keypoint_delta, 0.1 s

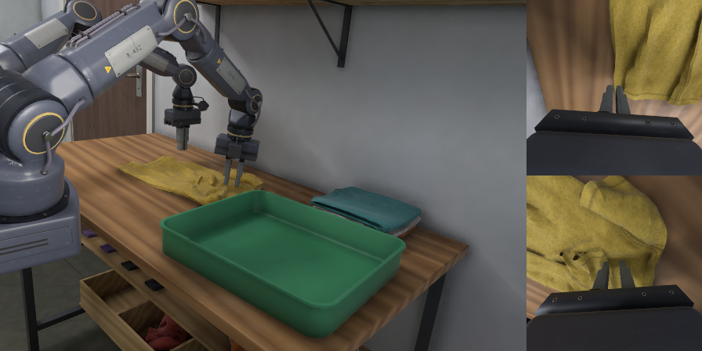R -55 361 1072, -9 100 1, 99 9 -10, 19. L -234 335 1307, 0 100 0, -66 0 -75, 5. Base. Camera 392, 3 30 95, 100 -8 0

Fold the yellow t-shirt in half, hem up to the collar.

R504492501506502499506500498 L500500500497500497503500504 B500500500
